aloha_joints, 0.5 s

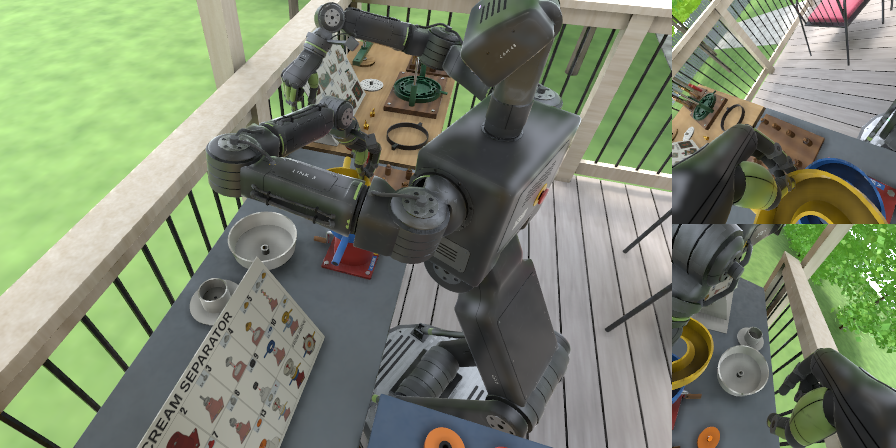R joints 93 23 -75 72 110 -75 -35, 536 -18 397, -1 3 -100, 10 99 3, 13, tips 15 27 124, 15 66 125, 6 44 74, -10 40 66, -21 39 59. L joints 97 25 -99 113 100 -53 -12, 341 -32 272, 1 13 -99, 14 98 13, 0, tips 15 -43 123, 24 -52 125, 6 -53 124, -10 -43 56, -22 -41 51. Torso joints 449. Base. Camera -175 636 964, 47 -51 -72, -74 -67 -1
[1.699, 0.428, -1.736, 1.979, 1.748, -0.917, -0.217, 0.00, 0.015, -0.043, 0.123, 0.024, -0.052, 0.125, 0.006, -0.053, 0.124, -0.010, -0.043, 0.056, -0.022, -0.041, 0.051, 1.622, 0.409, -1.305, 1.262, 1.920, -1.304, -0.613, 0.14, 0.015, 0.027, 0.124, 0.015, 0.066, 0.125, 0.006, 0.044, 0.074, -0.010, 0.040, 0.066, -0.021, 0.039, 0.059, 0.449, 0.000, 0.000, 0.000]

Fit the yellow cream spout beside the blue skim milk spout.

[1.661, 0.313, -1.711, 1.975, 1.771, -0.944, -0.325, 0.00, 0.024, -0.089, 0.090, 0.017, -0.026, 0.110, 0.004, -0.029, 0.108, -0.010, -0.043, 0.056, -0.021, -0.041, 0.052, 1.622, 0.409, -1.304, 1.262, 1.920, -1.304, -0.613, 0.14, 0.015, 0.027, 0.124, 0.015, 0.067, 0.125, 0.006, 0.044, 0.075, -0.010, 0.040, 0.066, -0.021, 0.039, 0.060, 0.449, 0.000, 0.000, 0.000]
